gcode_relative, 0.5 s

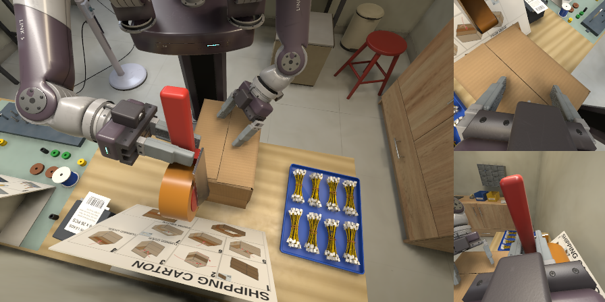R 652 39 390, 28 94 -20, 94 -23 23, 26. L 488 113 212, 24 -59 -77, -93 -37 0, 94. Base. Camera 818 96 680, -48 1 -88, 4 100 -1

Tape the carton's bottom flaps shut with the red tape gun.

T1 G91 G1 X19.7 Y28.5 Z-55.5 A0.9 B5.5 C0.2 S16.8
T2 G91 G1 X0.0 Y0.4 Z0.0 A0.0 B0.0 C0.0 S93.9
